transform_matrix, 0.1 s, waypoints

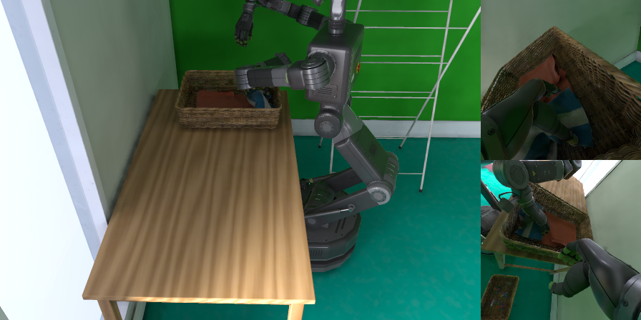R 515 -294 242, 0 -8 -100, -3 100 -8, 55, tips 15 12 125, 21 82 126, 4 82 126, -13 82 122, -27 84 109. L 393 -130 53, 11 -6 -99, -92 -38 -8, 96, tips 15 12 123, 21 -101 126, 4 -106 125, -13 -107 122, -28 -103 103. Base. Camera -276 1598 1080, 32 -72 -62, -92 -40 0
right matrix: -1.000 -0.031 -0.002 0.515 -0.031 0.996 -0.084 -0.294 0.005 -0.084 -0.996 0.242; gripper: 0.055; thumb: 0.015 0.012 0.125; index: 0.021 0.082 0.126; middle: 0.004 0.082 0.126; ring: -0.013 0.082 0.122; little: -0.027 0.084 0.109
left matrix: 0.370 -0.923 0.108 0.393 -0.924 -0.378 -0.063 -0.130 0.099 -0.076 -0.992 0.053; gripper: 0.096; thumb: 0.015 0.012 0.123; index: 0.021 -0.101 0.126; middle: 0.004 -0.106 0.125; ring: -0.013 -0.107 0.122; little: -0.028 -0.103 0.103
base: 0.000 0.000 0.000

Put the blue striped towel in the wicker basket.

right matrix: -0.999 -0.036 -0.002 0.515 -0.035 0.996 -0.085 -0.294 0.005 -0.085 -0.996 0.242; thumb: 0.015 0.014 0.124; ring: -0.012 0.083 0.122
left matrix: 0.369 -0.921 0.128 0.393 -0.924 -0.378 -0.062 -0.130 0.105 -0.096 -0.990 0.041; index: 0.021 -0.106 0.124; little: -0.028 -0.105 0.103
base: 0.000 -0.001 0.000
